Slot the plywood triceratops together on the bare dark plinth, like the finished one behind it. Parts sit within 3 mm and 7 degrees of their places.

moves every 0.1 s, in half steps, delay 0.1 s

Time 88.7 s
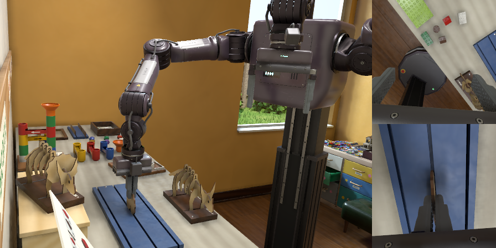C512 R464610489500600500588500547003e475500551 L552526430500600500403500525110e626433436

R515464504500476500500
R526464503500466500500
R537466502500462500500
R547466503500462500500e498472499
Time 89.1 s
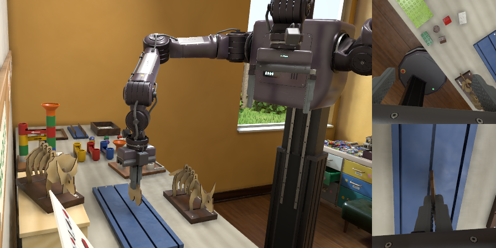C512 R469603490500600500575500566003e474496554 L552526430500600500403500525110e626433436

R555466503500462500500e499472498
R559468504500462500500e499482498
R561470504500462500500
R561472504500462500500
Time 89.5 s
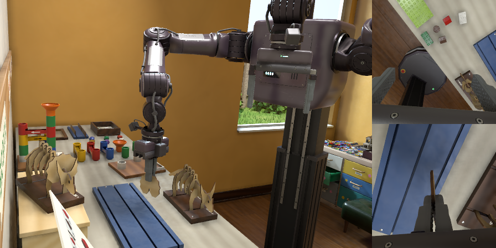C512 R480597490499600500556500583003e474491555 L552526430500600500403500525110e626433436

R559474504500464500500
R562476503500464500500
R562476503502462501500
R562478503502462501500
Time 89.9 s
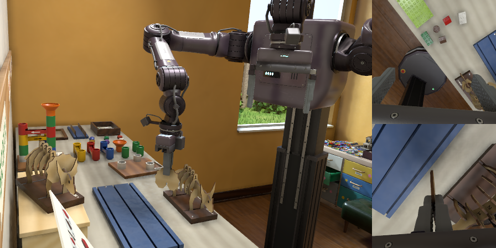C512 R495591491499600500526500597003e474488553 L552526430500600500403500525110e626433436

R562482503500462500500
R561486504500462500500
R561488504501462498500e506486472
R559492504501462498500
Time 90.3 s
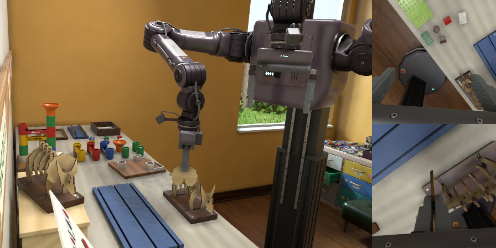C512 R508587491499600500497500600003e475485548 L552526430500600500403500525110e626433436

R555498503500462500500
R549502503500464500500
R539504502500464500500
R526510503500464500500
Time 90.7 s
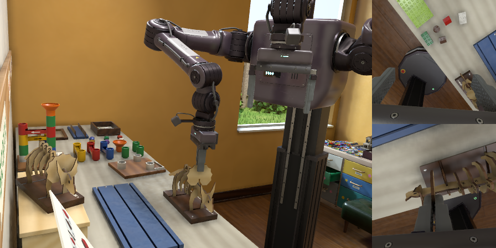C512 R518588492499600500469500595003e477485542 L552526430500600500403500525110e626433436

R516514502500472500500
R508514502500484500500
R503510503500492500500
R501508502
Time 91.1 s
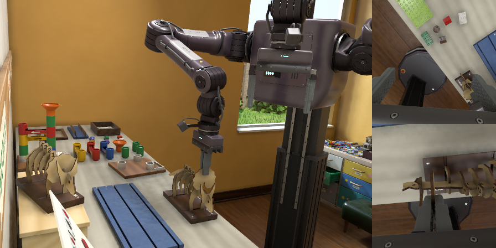C512 R520591492499600500455500589003e477487540 L552526430500600500403500525110e626433436

hold
hold
hold
R500502500500502500500
R501506498
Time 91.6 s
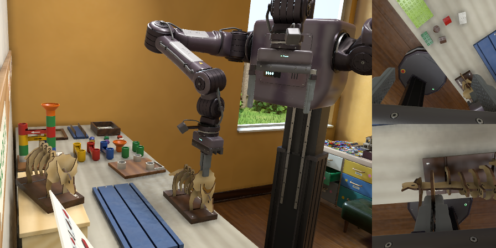C512 R520591492499600500455500589003e477487540 L552526430500600500403500525110e626433436

R501510498500502500500
R500510500
R501512502
R501514502
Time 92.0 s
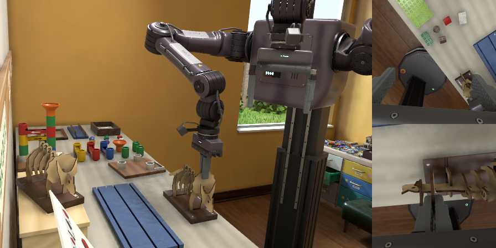C512 R520594491500600500456500590003e477489539 L552526430500600500403500525110e626433436

R501514502
R501512502
R501512502
R500512500
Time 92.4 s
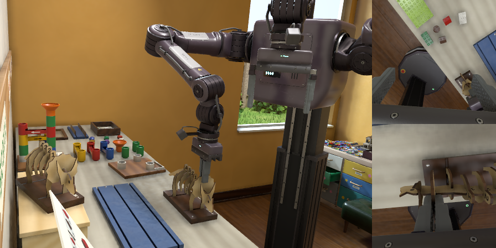C512 R520597492499600500456500590003e478491538 L552526430500600500403500525110e626433436

R500510500
R502506501
hold
hold
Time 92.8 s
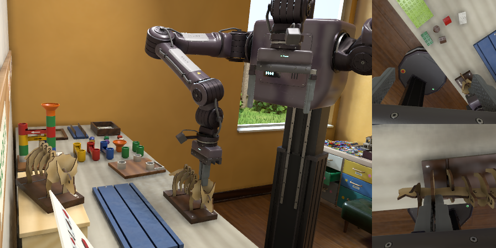C512 R520599491500600500456500590003e478492538 L552526430500600500403500525110e626433436

hold
hold
hold
R501498502500500500513
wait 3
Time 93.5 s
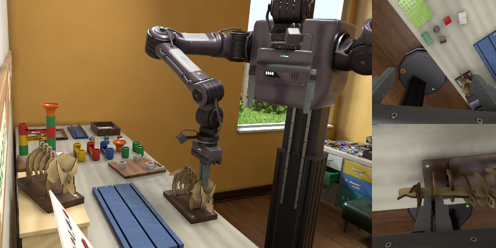C512 R520599492500600500456500590014e478492538 L552526430500600500403500525110e626433436

hold
hold
R499490502
R499474502
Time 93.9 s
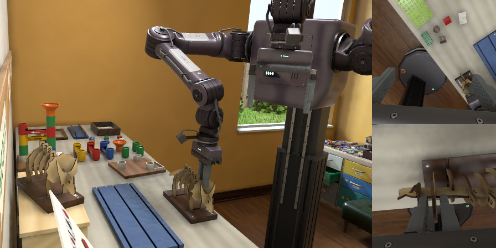C512 R520598492500600500456500590016e478491538 L552526430500600500403500525110e626433436

R499460502e498472508 Le494504498
R497450503e497468512
R484448504e494470523
R467452505e490468537
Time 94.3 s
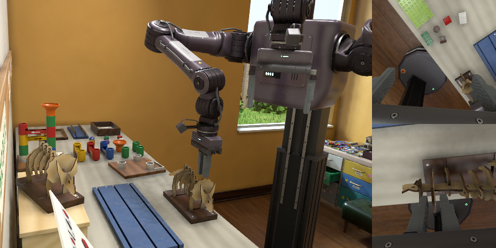C512 R518588492500600500456500590016e477485542 L552526430500600500403500525110e626433436

R450456509e489470547
R437462511500500500500e492474550
R437466511
R445470512
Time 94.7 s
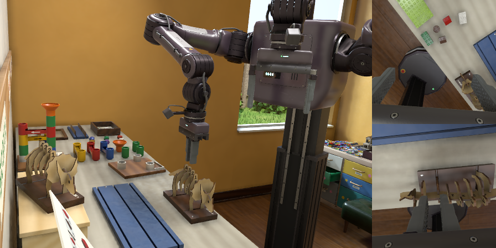C512 R506580494500600500456500590016e475479553 L552526430500600500403500525110e626434436

R460474508
R480478505
R493484502
R500488500
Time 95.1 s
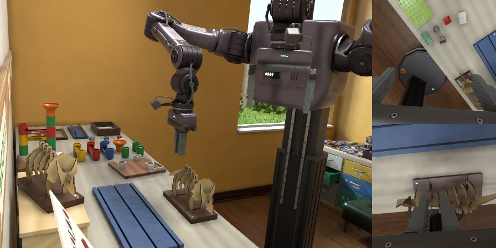C512 R500575495500600500456500590016e475477558 L552526430500600500403500525110e626434436

R500492500
R502496501
hold
hold
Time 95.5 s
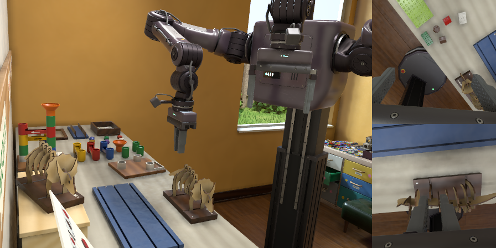C512 R499574494500600500456500590016e475477558 L552526430500600500403500525110e626434436

hold
hold
hold
hold
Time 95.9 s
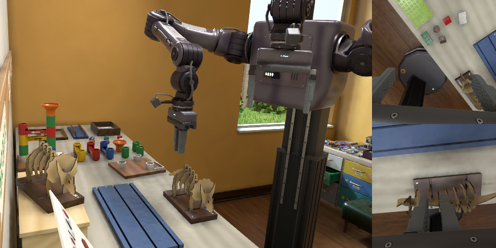C512 R500574495500600500456500590016e475477558 L552526430500600500403500525110e626434436

hold
hold
hold
hold
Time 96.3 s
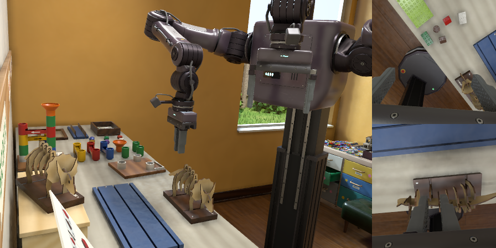C512 R500574495500600500456500590016e475477558 L552526430500600500403500525110e626434436

done
